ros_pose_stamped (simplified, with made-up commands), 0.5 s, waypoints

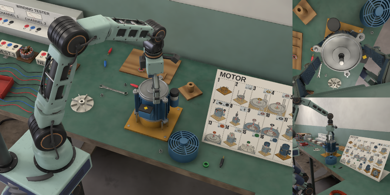R 444 -168 179, 0 0 -100, -79 -62 0, 132. Camera -557 -752 1358, 58 36 -73, 51 -86 -2
pose: {position: {x: 0.4444, y: -0.1678, z: 0.1792}, orientation: {x: -0.899, y: 0.437, z: 0.002, w: 0.002}}
gripper: {position: 0.1319}

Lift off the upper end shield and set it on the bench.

pose: {position: {x: 0.4440, y: -0.1679, z: 0.1790}, orientation: {x: -0.899, y: 0.437, z: 0.002, w: 0.002}}
gripper: {position: 0.1079}
